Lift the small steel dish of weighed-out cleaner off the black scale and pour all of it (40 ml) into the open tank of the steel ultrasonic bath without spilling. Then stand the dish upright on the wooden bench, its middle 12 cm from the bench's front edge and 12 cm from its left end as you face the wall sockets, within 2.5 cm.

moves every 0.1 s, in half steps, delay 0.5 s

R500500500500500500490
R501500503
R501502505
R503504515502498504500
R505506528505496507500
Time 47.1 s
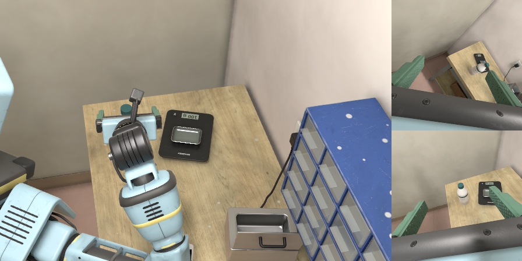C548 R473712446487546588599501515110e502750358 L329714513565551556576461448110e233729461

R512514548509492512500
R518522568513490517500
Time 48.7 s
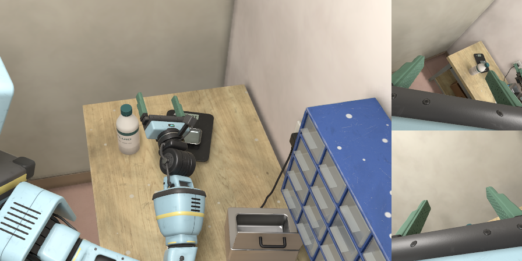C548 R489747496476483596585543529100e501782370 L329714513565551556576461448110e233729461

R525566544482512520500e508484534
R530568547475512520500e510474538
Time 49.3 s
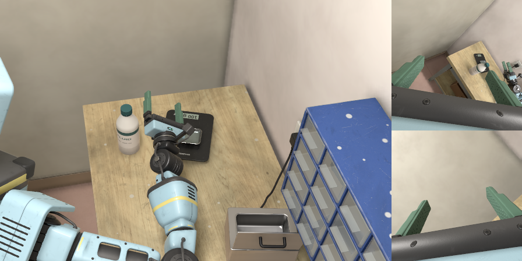C548 R493763507494484599579560514100e504775376 L329714513565551556576461448110e233729461

R518558538461520512500e502452557
R514554531457524510500
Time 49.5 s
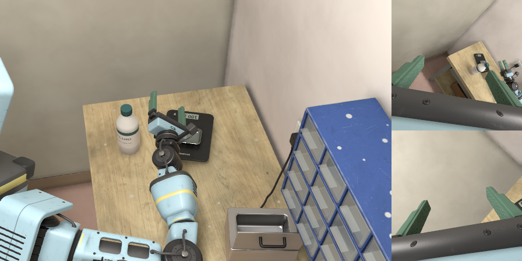C548 R497770513500494600574567504100e505773381 L329714513565551556576461448110e233729461

R509550524457528507500
R504542516457528507500
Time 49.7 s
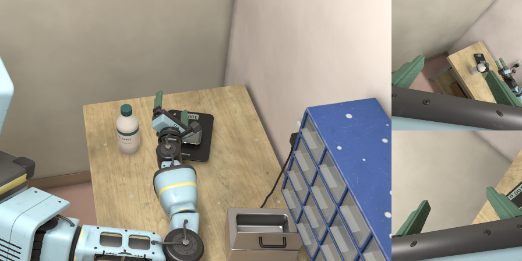C548 R501776517504505600569572493100e506769385 L329714513565551556576461448110e233729461

R503536511458528506500
R503528506456528505500
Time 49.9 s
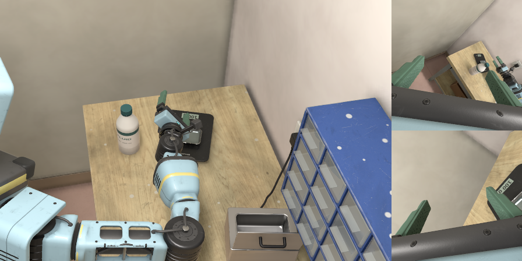C548 R503782522510519598564574480100e507765391 L329714513565551556576461448110e233729461

R500526504456530505500
R497522501458530506500
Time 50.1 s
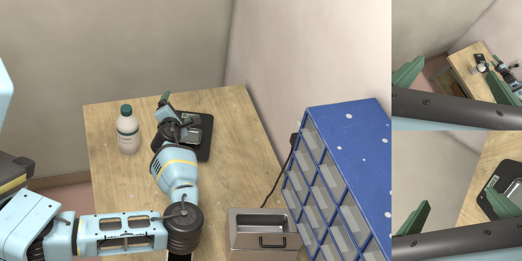C548 R505789525521538590557570457100e506758401 L329714513565551556576461448110e233729461

R495520497459530504500
R496518495458532501500
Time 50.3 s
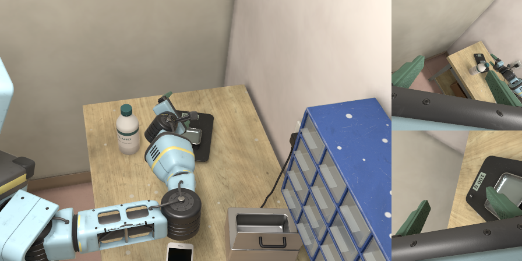C548 R505793527529552580550564441100e505754408 L329714513565551556576461448110e233729461

R491516495458532501500
R488516493461532500500
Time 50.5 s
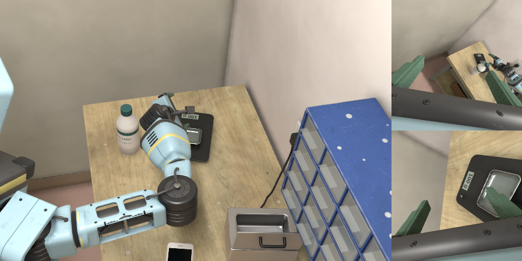C548 R505796527535565567541553426100e502751416 L329714513565551556576461448110e233729461

R489514491466530499500
R489510491470528499500
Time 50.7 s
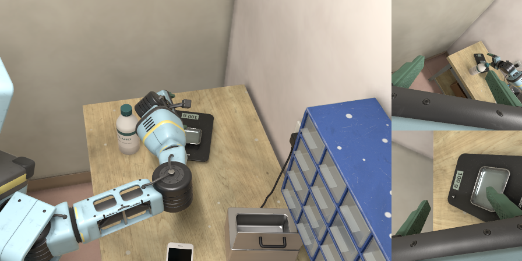C548 R505798527539573556534545417100e500750420 L329714513565551556576461448110e233729461

R491508492477522500500
R494506494484516500500
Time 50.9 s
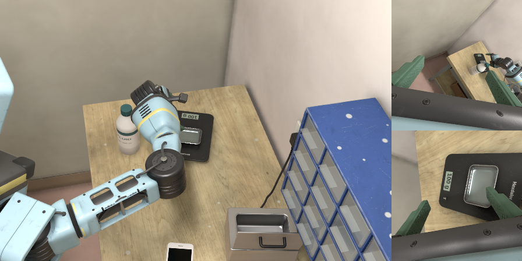C548 R503800526545583534520527406100e493748433 L329714513565551556576461448110e233729461

R498504496491510499500
R497502498496504500500
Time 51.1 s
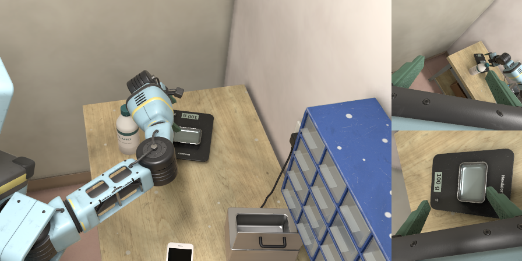C548 R502801526547586521511517402100e490747437 L329714513565551556576461448110e233729461

hold
hold
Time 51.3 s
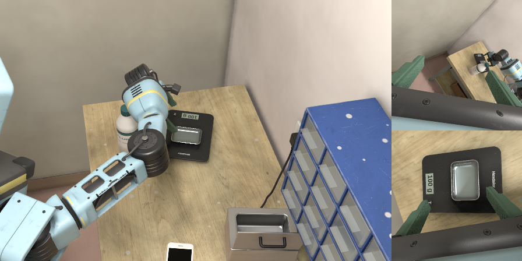C548 R500802524548588504500505400100e482748446 L329714513565551556576461448110e233729461

R503506499
R505514499500502500500
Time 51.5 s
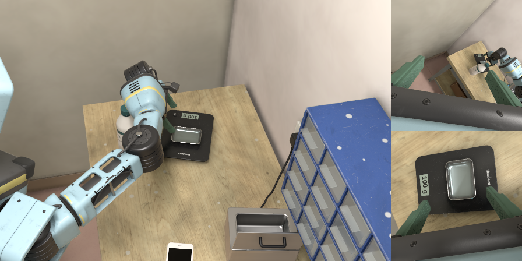C548 R500803524548588499496501400100e479748449 L329714513565551556576461448110e233729461

R516534496499510497500
R524554495500514496500e491522508
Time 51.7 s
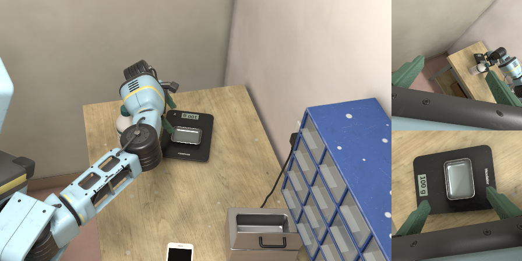C548 R500803524548588498495500400100e479748449 L329714513565551556576461448110e233729461

R521564496499512497500
R514560496
